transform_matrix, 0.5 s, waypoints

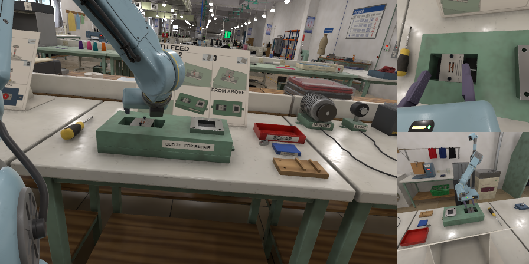R 580 -55 102, 75 18 -64, 23 -97 0, 66. Base. Camera -56 -173 298, 93 -1 -36, 3 -100 8
matrix: 0.624 0.229 0.747 0.580 0.144 -0.973 0.178 -0.055 0.768 -0.003 -0.641 0.102; gripper: 0.066
base: 0.000 0.000 0.000

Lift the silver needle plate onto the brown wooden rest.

matrix: 0.592 0.022 0.806 0.577 0.015 -1.000 0.016 -0.054 0.806 0.003 -0.592 0.101
